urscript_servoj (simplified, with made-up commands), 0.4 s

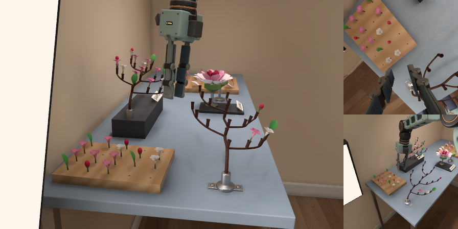R joints 28 35 9 78 3 65 5, 580 -181 211, 8 12 -99, -45 -88 -14, 35. Torso joints 403. Base. Camera 472 582 401, 14 -94 -31, -99 -15 1
servoj([0.4829, 0.6152, 0.1525, 1.3583, 0.0529, 1.1426, 0.0957])
rq_move(190)
set_torso([0.403])
set_base([0.000, 0.000, 0.0000])

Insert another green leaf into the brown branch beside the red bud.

servoj([0.3274, 0.8422, 0.1641, 1.1223, -0.0875, 1.1684, -0.0054])
set_base([0.000, 0.000, -0.0001])
